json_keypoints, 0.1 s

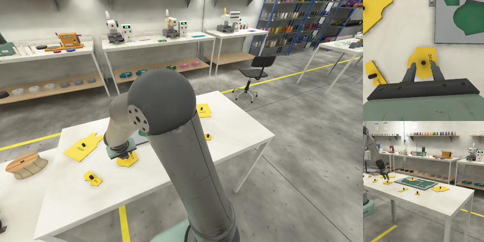R 493 199 52, 39 4 -92, 10 -100 0, 39. Base. Camera 9 115 631, 68 -31 -66, -41 -91 0
{"arm": {"points": [446.2, 194.7, 162.5, 490.4, 228.4, 52.2, 496.2, 170.0, 52.3]}, "base": [0.0, 0.0, 0.000]}

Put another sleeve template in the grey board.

{"arm": {"points": [447.5, 194.7, 159.5, 491.6, 228.4, 49.2, 497.4, 170.0, 49.2]}}
